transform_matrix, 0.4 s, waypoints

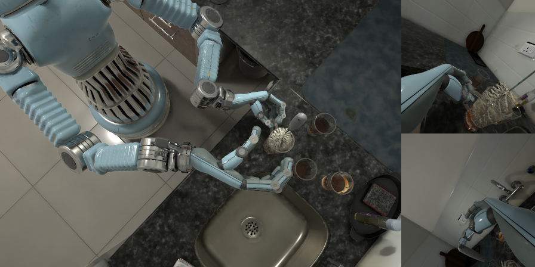R 731 144 1238, -4 99 15, 100 3 3, 69, tips 16 46 128, 25 132 127, 6 132 127, -11 133 123, -27 136 107. L 698 293 930, 91 -20 -36, -14 -98 17, 12, tips 17 -74 126, 25 -100 127, 7 -104 126, -11 -96 121, -28 -102 106. Camera 696 0 1790, -14 11 -98, 67 75 -1
right matrix: -0.021 0.999 -0.036 0.731 -0.146 0.032 0.989 0.144 0.989 0.026 0.146 1.238; gripper: 0.069; thumb: 0.016 0.046 0.128; index: 0.025 0.132 0.127; middle: 0.006 0.132 0.127; ring: -0.011 0.133 0.123; little: -0.027 0.136 0.107
left matrix: 0.387 -0.144 0.911 0.698 0.101 -0.975 -0.198 0.293 0.917 0.169 -0.362 0.930; gripper: 0.012; thumb: 0.017 -0.074 0.126; index: 0.025 -0.100 0.127; middle: 0.007 -0.104 0.126; ring: -0.011 -0.096 0.121; little: -0.028 -0.102 0.106

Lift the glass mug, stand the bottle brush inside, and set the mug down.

right matrix: -0.019 0.999 -0.036 0.731 -0.147 0.033 0.989 0.144 0.989 0.024 0.146 1.239
left matrix: 0.387 -0.144 0.911 0.698 0.102 -0.975 -0.198 0.294 0.917 0.170 -0.362 0.930; gripper: 0.029; thumb: 0.016 -0.066 0.126; index: 0.025 -0.112 0.127; middle: 0.006 -0.112 0.127; ring: -0.011 -0.112 0.122; little: -0.027 -0.114 0.106
